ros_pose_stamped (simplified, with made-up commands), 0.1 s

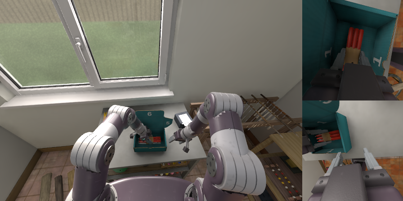R 386 -164 130, 16 31 -94, 4 -95 -31, 66. L 447 3 40, 1 -42 -91, -100 -3 0, 45. Base. Camera 26 -1 857, 72 0 -69, 0 -100 0
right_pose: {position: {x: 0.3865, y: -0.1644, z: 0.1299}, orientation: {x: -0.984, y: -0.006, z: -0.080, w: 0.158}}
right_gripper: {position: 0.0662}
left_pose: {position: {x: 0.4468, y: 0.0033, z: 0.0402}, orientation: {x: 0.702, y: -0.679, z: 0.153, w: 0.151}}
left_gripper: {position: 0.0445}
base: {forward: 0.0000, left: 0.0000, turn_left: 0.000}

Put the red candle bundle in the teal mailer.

right_pose: {position: {x: 0.3860, y: -0.1644, z: 0.1300}, orientation: {x: -0.984, y: -0.006, z: -0.080, w: 0.157}}
left_pose: {position: {x: 0.4456, y: 0.0029, z: 0.0374}, orientation: {x: 0.703, y: -0.679, z: 0.153, w: 0.149}}
left_gripper: {position: 0.0346}
base: {forward: -0.0001, left: -0.0001, turn_left: 0.000}
